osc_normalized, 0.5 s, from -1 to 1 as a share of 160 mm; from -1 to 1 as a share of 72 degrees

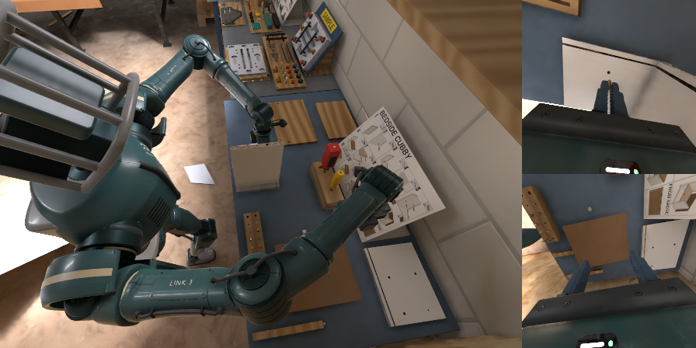R 603 -141 1093, -1 -4 -100, 100 4 -1, 70. L 438 279 909, 1 -1 -100, 0 -100 1, 6. Base. Camera 331 -328 1712, 9 53 -85, 99 -16 1

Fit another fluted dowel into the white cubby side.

[0.000, 0.000, 0.000, 0.000, 0.000, 0.000, -0.27, 0.003, 0.001, -0.138, 0.000, 0.000, 0.000, 1.00, 0.000, 0.000, 0.000]
